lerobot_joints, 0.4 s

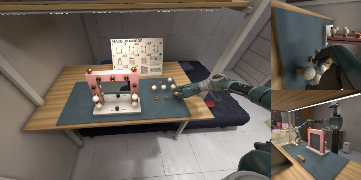R joints 84 80 -112 70 -18 60 18, 522 -448 60, 69 15 -70, -21 98 -1, 51, tips 15 13 125, 23 79 125, 6 79 125, -10 40 66, -21 39 59. Torso joints 646. Base. Head -17 45. Camera 130 -30 591, 68 -21 -71, -29 -96 0
{"j1.pos": 84.2, "j2.pos": 79.6, "j3.pos": -111.9, "j4.pos": 70.3, "j5.pos": -17.7, "j6.pos": 59.7, "j7.pos": 17.6, "grip.pos": 53, "thumb_x.pos": 14.7, "thumb_y.pos": 12.9, "thumb_z.pos": 124.8, "index_x.pos": 23.4, "index_y.pos": 79.0, "index_z.pos": 125.5, "middle_x.pos": 5.9, "middle_y.pos": 79.0, "middle_z.pos": 125.5, "ring_x.pos": -9.8, "ring_y.pos": 40.1, "ring_z.pos": 65.9, "little_x.pos": -21.1, "little_y.pos": 39.3, "little_z.pos": 59.5, "t1.pos": 646.3, "forward.pos": 0.0, "left.pos": 0.0, "turn_left.pos": 0.0, "pan.pos": -17.2, "tilt.pos": 44.7}

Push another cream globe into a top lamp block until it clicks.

{"j1.pos": 84.9, "j2.pos": 77.9, "j3.pos": -115.6, "j4.pos": 68.6, "j5.pos": -14.4, "j6.pos": 59.0, "j7.pos": 14.7, "grip.pos": 39, "thumb_x.pos": 14.8, "thumb_y.pos": 19.9, "thumb_z.pos": 124.8, "index_x.pos": 23.4, "index_y.pos": 70.5, "index_z.pos": 125.5, "middle_x.pos": 5.9, "middle_y.pos": 70.6, "middle_z.pos": 125.5, "ring_x.pos": -9.8, "ring_y.pos": 40.0, "ring_z.pos": 65.9, "little_x.pos": -21.6, "little_y.pos": 39.5, "little_z.pos": 58.8, "t1.pos": 646.3, "forward.pos": 0.1, "left.pos": 0.0, "turn_left.pos": 0.0, "pan.pos": -17.1, "tilt.pos": 44.7}
